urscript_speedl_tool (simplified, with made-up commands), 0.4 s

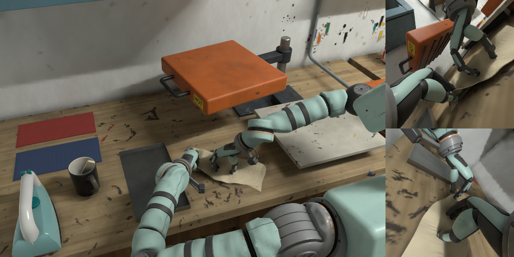R 93 818 839, 0 100 0, -94 -1 34, 36, tips 13 15 104, 18 64 105, 3 63 105. L 0 812 852, 14 87 47, -25 50 -83, 0, tips 13 -31 106, 19 -43 106, 3 -41 107. Camera 832, -1 61 79, 100 1 0

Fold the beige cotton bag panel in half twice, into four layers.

right: speedl(in_tool([0.000, 0.000, 0.000, 0.00, 0.00, 0.00]), a=5)
right: rq_move(145)
right: set_thumb([0.000, 0.002, 0.003])
right: set_index([-0.003, 0.000, 0.002])
right: set_middle([0.000, 0.002, 0.003])
left: speedl(in_tool([0.000, 0.007, 0.000, 0.00, 0.00, 0.00]), a=5)
left: rq_move(255)
left: set_thumb([0.002, -0.018, -0.009])
left: set_index([-0.003, 0.013, -0.007])
left: set_middle([0.002, 0.006, -0.005])
